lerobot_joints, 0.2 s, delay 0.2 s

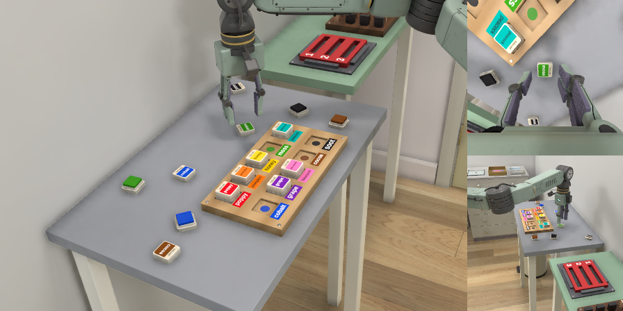R joints 74 99 -84 87 -82 97 -102, 711 -284 53, 0 0 -100, 90 43 0, 49. Torso joints 576. Camera 540 672 624, 17 -80 -57, -99 -15 -8
{"j1.pos": 74.4, "j2.pos": 98.5, "j3.pos": -83.7, "j4.pos": 86.8, "j5.pos": -81.8, "j6.pos": 96.7, "j7.pos": -102.2, "grip.pos": 41, "t1.pos": 576.1}

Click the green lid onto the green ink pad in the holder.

{"j1.pos": 74.8, "j2.pos": 96.3, "j3.pos": -85.8, "j4.pos": 88.1, "j5.pos": -83.7, "j6.pos": 94.5, "j7.pos": -101.4, "grip.pos": 19, "t1.pos": 576.1}
